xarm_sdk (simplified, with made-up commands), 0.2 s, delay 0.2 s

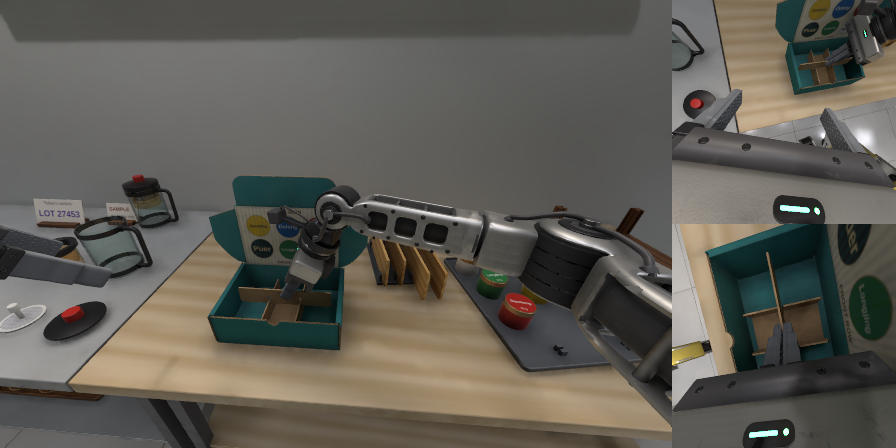R 494 69 64, 6 47 -88, 99 -14 -1, 1. L 380 294 237, 55 -32 -77, -50 -86 0, 110. Base. Camera 130 -5 417, 87 -5 -49, -5 -100 0
right.set_servo_cartesian([494.2, 68.7, 64.0, -179.5, -28.1, 81.9])
right.set_gripper_position(9)
left.set_servo_cartesian([380.1, 294.0, 237.0, -179.9, -39.9, -30.3])
left.set_gripper_position(850)
base.move(0.0, 0.0, 0.0)

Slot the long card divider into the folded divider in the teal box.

right.set_servo_cartesian([494.1, 68.7, 44.6, -179.5, -28.0, 82.0])
right.set_gripper_position(0)
left.set_servo_cartesian([380.2, 294.1, 236.9, -179.9, -39.9, -30.3])
base.move(-0.1, 0.0, 0.0)
